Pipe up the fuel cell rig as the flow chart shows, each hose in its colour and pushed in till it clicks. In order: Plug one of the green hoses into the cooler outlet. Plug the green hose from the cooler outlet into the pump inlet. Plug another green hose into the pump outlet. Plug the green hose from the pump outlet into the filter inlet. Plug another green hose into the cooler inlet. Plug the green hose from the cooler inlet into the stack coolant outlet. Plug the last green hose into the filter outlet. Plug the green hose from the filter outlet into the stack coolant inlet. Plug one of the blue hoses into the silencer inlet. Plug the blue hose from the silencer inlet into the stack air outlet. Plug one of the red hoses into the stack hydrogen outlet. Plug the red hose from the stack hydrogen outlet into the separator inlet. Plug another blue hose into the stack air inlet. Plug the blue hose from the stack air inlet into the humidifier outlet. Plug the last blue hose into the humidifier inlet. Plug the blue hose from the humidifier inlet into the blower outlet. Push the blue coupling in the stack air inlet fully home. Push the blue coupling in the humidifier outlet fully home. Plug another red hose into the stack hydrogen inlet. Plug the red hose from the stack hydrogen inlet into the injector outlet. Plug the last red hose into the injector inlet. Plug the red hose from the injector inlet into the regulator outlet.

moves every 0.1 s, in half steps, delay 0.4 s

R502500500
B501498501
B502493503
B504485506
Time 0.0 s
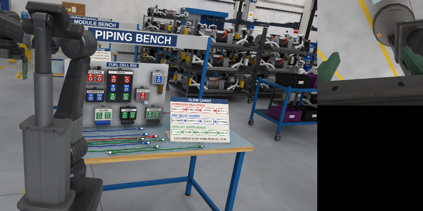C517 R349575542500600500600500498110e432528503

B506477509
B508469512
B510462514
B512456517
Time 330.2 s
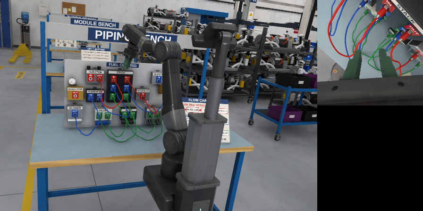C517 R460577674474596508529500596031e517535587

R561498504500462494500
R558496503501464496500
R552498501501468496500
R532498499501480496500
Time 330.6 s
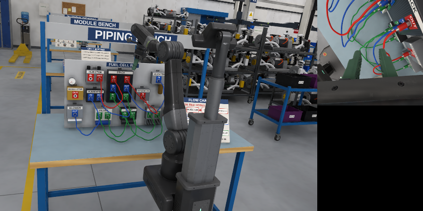C517 R474577675475597500501500600031e520535589

hold
R501498496
hold
hold
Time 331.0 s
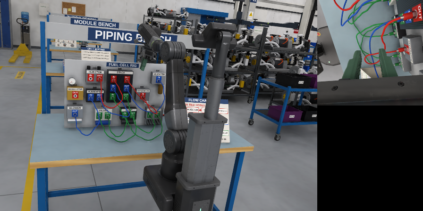C517 R485576676479598495476500597031e522535591

hold
B500499500
B499496502
B497492504
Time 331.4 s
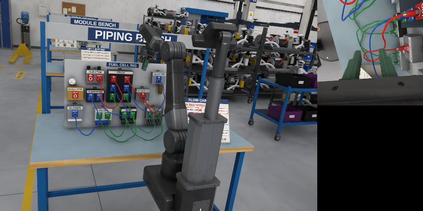C517 R485576676480598495475500597031e522535591

B495487506
B493482507
B491478509
B490474512
B489470514
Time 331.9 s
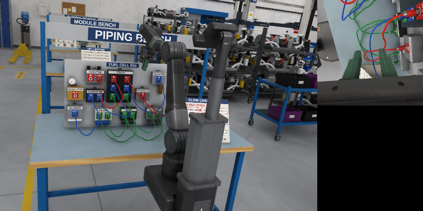C517 R486576676480598495474500597031e525535591

B487466515
B486462516
B485458519
B483454520
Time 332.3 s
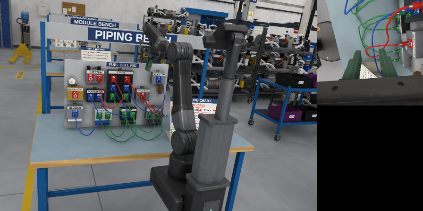C517 R493576674480598494471500596031e535535590

B482451522
B481448523
B480445525
B479442525
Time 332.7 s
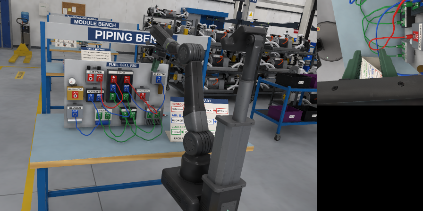C517 R504576671480598493466500594031e551535590

B478439527
B477436528
B477434529
B476433529
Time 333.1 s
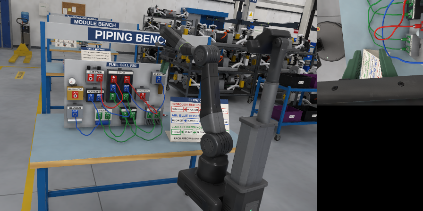C517 R519576668481598492460500592031e572535590

B475432530
B475430531
B475429531
B475428532
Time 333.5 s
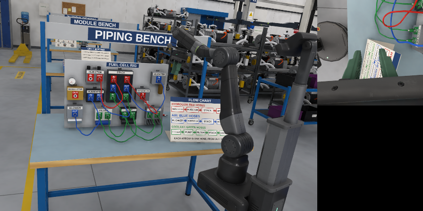C517 R538576667482598490452500588031e597535594

B474427532
B474427532
B474428532
B475428532
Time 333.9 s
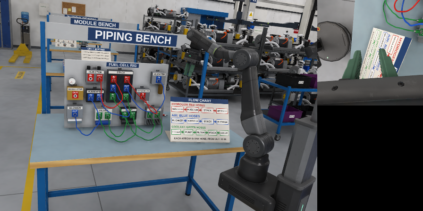C517 R558576667483598489445500583031e624535599

B475428531
B475429531
B475431531
B476433530
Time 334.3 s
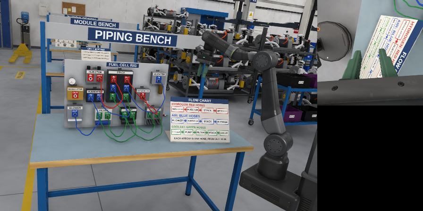C517 R579576668484598487437500577031e651535608

B476434529
B477436528
B478438527
B479441526
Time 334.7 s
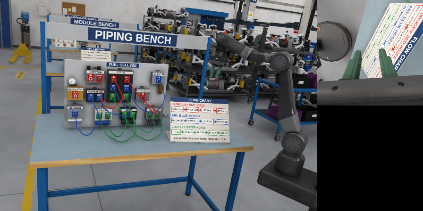C517 R599576672485598485430500571031e676535618

B480444525
B480447524
B481449522
B483453520
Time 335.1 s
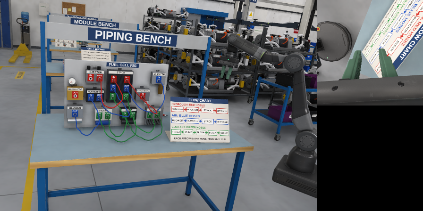C517 R617576677486598484424500565031e698535629

B485457519
B486461518
B486464516
B488468514
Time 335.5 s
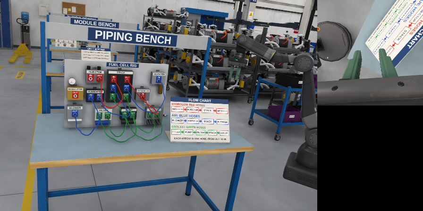C517 R631576682487598483420500560031e715535640

B490472512
B491477510
B493481508
B495486507
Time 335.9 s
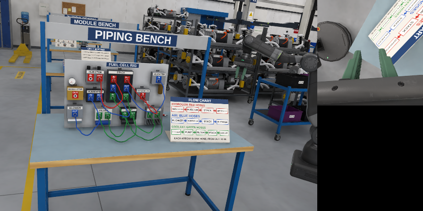C517 R641576686488598483417500556031e726535648

B496490505
B497495502
B499497501
B502496502
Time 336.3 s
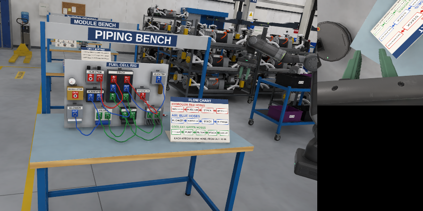C517 R647576689489598482415500553031e732535653

B504491505
B507486508
B509480511
B511475514
